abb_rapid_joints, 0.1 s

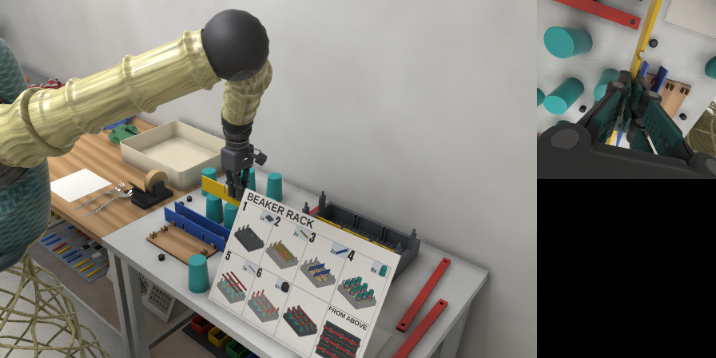R joints 125 39 35 119 -77 -51 -42, 638 -214 164, 0 0 -100, -97 -24 0, 3. Torso joints 775. Camera -37 -1252 926, 52 69 -50, 80 -59 2
MoveAbsJ [125.3,39.0,34.6,118.7,-77.1,-51.3,-42.4], vmax, fine, tool0;
g_MoveTo 3.2;
Set_torso [775.0];

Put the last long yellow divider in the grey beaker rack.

MoveAbsJ [125.0,40.9,34.9,113.4,-74.5,-53.6,-49.4], vmax, fine, tool0;
g_MoveTo 0.0;
Set_torso [775.9];
